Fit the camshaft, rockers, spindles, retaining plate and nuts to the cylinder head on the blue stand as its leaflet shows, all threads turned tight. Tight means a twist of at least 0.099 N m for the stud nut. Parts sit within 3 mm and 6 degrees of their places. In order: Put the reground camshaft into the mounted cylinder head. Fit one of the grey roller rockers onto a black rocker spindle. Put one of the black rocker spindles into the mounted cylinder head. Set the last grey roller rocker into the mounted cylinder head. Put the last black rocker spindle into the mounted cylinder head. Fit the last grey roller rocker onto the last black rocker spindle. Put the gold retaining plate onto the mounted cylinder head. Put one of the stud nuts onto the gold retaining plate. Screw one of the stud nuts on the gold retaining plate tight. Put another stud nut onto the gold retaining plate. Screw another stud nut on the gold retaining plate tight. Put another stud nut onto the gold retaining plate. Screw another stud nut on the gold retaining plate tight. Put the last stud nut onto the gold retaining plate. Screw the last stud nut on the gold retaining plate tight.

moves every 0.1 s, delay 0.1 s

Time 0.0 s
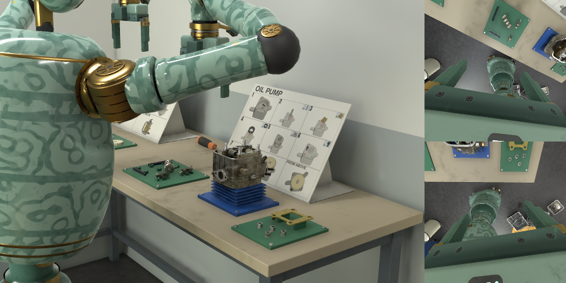C515 R496560605499600500576500435110e530527546 L441546707501600500576500435110e371511697

hold
B501501499
B504503497
R500500500 L500500500 B507505493
R500500501 B511507490
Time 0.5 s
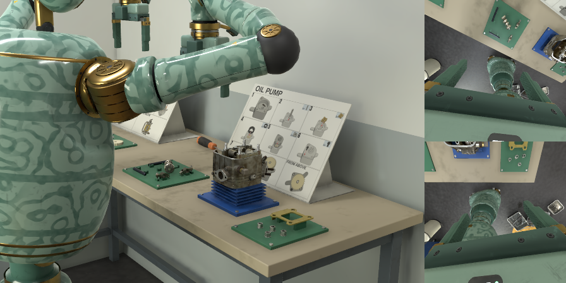C515 R496560606499600500575500434110e530527547 L443546708501600500576500435110e373511700

B514509487
B517512484
B519513482
B521514480
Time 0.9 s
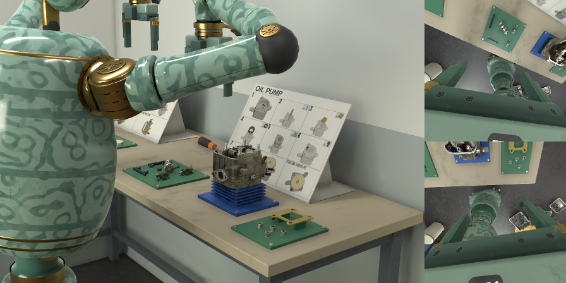C515 R499560610499600500572500430110e529527549 L450546714501600500572500431110e380511709

B524516479
B525517478
B525517477
B525517477
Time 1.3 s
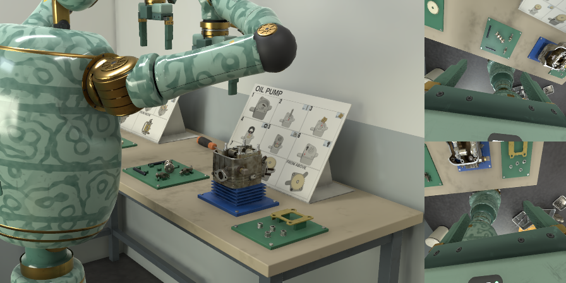C515 R503560616499600500567500426110e529527553 L461546724501600500568500426110e391511723

B524516478
B523515479
B521515480
B519513482
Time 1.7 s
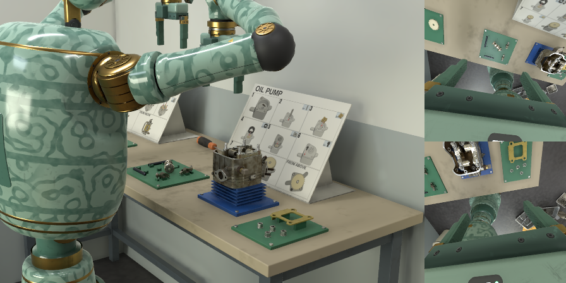C515 R507560621499600500562500421110e529527557 L472546731501600500563500422110e402511736

B517511485
B514510488
B511507490
B507505494
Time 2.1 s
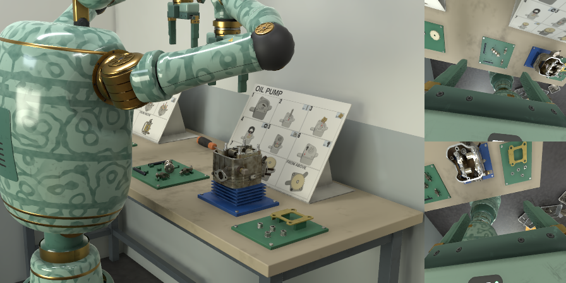C515 R509560625499600500559500419110e529527559 L480546736501600500559500420110e409511743

B503503497
hold
hold
hold
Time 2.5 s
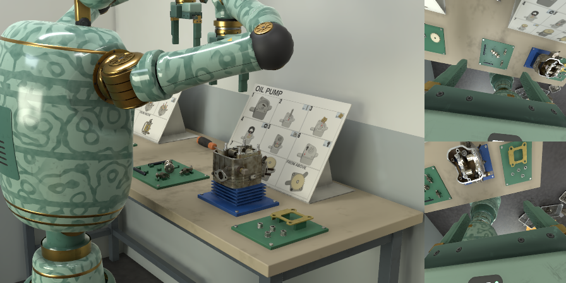C515 R510560625499600500558500419110e529527559 L480546736501600500559500419110e410511744

hold
hold
L499499500
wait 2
L498510497500496500460
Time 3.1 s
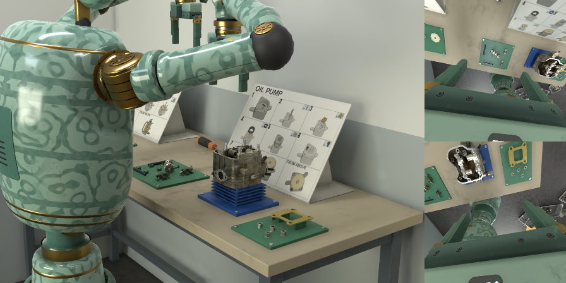C515 R510560625499600500558500419110e529527559 L480546736501600500559500419110e410511744

L496523493500491500460
L494535490500487500460
L493544488500483500468
L492551487500480500500
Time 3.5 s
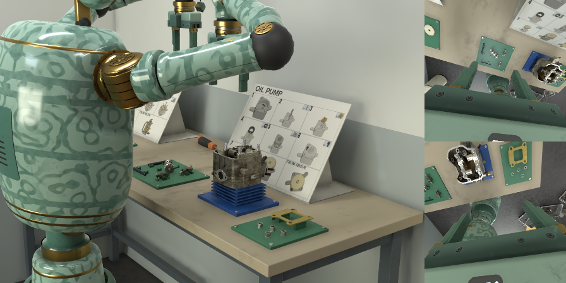C515 R510560625499600500558500419110e529527559 L479558733501600500571500429055e407516748

L491554485500479500500
L491554485500479500500
L491554485500479500500
L491555485500479500500
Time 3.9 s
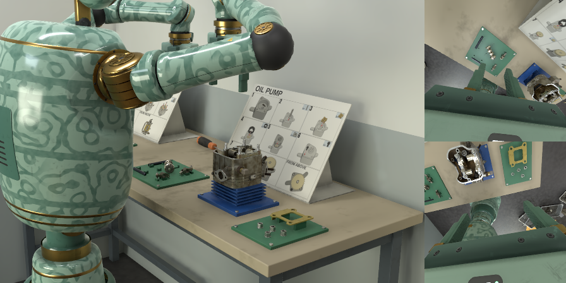C515 R510560625499600500558500419110e529527559 L474585726500600501591500459039e406525751

L491555485500479500500
L492554486500479500500e507526504
L492555485500479500500
L492551486500481499500
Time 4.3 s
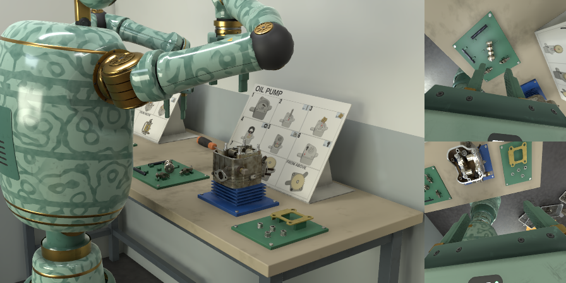C515 R510560625499600500558500419110e529527559 L471610719499600500600501490039e410535753

L493545488501483499500
L494534491501487500500
L496523494500491500500
L498511497
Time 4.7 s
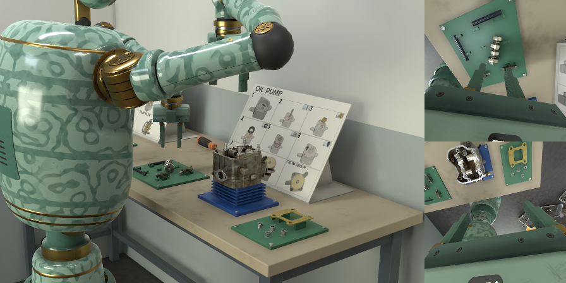C515 R510560625499600500558500419110e529527559 L469625715499600500600501510039e413543752

L499503499500499499500
hold
hold
L499511500
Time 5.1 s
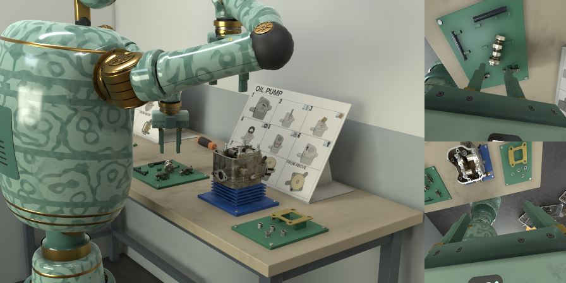C515 R510560625499600500558500419110e529527559 L468627715500600500599500512039e413543752

L498523500500501500500
L498526500
L498524500
L499521500
